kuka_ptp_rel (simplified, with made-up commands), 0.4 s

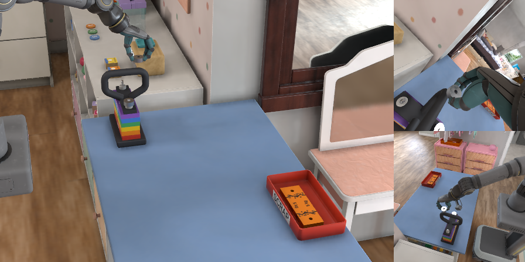R joints -62 27 -34 90 -10 36 43, 519 265 258, 1 0 -100, 100 -1 0, 23, tips 12 21 104, 20 58 105, 5 56 104. Torso joints 554. Base. Camera 209 -1489 1081, 23 82 -52, 96 -26 2

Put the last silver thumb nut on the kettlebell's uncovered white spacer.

PTP_REL {A1 -7.52, A2 3.43, A3 -1.70, A4 -1.36, A5 -1.07, A6 1.68, A7 7.55}
GRIP(8.3)
SET_torso({t1 1.2})
